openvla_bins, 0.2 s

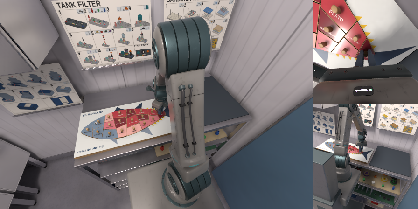R 23 44 757, 0 66 75, 54 -63 56, 12. Base. Head -17 49. Camera 641, 0 -66 -75

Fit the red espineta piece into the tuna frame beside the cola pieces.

128 129 129 128 128 128 0 128 128 128 128 128
